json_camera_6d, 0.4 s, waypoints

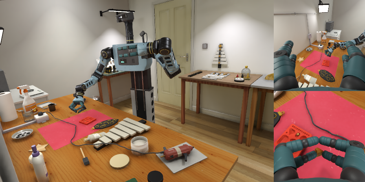R -468 168 1294, 1 86 -51, -100 5 7, 0, tips 19 -8 108, 19 7 108, -19 13 110, -19 -13 110. L -64 -218 923, -93 4 36, 34 -27 90, 112, tips 19 66 131, 19 -66 131, -19 -66 131, -19 66 131. Base. Camera 568, -7 -95 -29
{"right": {"position": [-0.468, 0.168, 1.294], "rotation": [-0.085, -0.503, -0.860, -0.996, 0.054, 0.067], "gripper": 0.000, "thumb": [0.019, -0.008, 0.108], "index": [0.019, 0.007, 0.108], "middle": [-0.019, 0.013, 0.110], "ring": [-0.019, -0.013, 0.110]}, "left": {"position": [-0.064, -0.218, 0.923], "rotation": [-0.132, -0.961, -0.243, 0.337, -0.274, 0.901], "gripper": 0.112, "thumb": [0.019, 0.066, 0.131], "index": [0.019, -0.066, 0.131], "middle": [-0.019, -0.066, 0.131], "ring": [-0.019, 0.066, 0.131]}, "base": [0.000, 0.000, 0.000]}

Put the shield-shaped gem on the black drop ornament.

{"right": {"position": [-0.319, 0.152, 1.247], "rotation": [-0.197, -0.502, -0.842, -0.974, 0.007, 0.224], "gripper": 0.000, "thumb": [0.019, -0.007, 0.108], "index": [0.019, 0.006, 0.108], "middle": [-0.019, 0.009, 0.108], "ring": [-0.019, -0.009, 0.108]}, "left": {"position": [-0.063, -0.218, 0.922], "rotation": [-0.133, -0.960, -0.245, 0.336, -0.276, 0.900], "gripper": 0.112, "thumb": [0.019, 0.066, 0.131], "index": [0.019, -0.066, 0.131], "middle": [-0.019, -0.066, 0.131], "ring": [-0.019, 0.066, 0.131]}, "base": [0.000, 0.000, 0.000]}
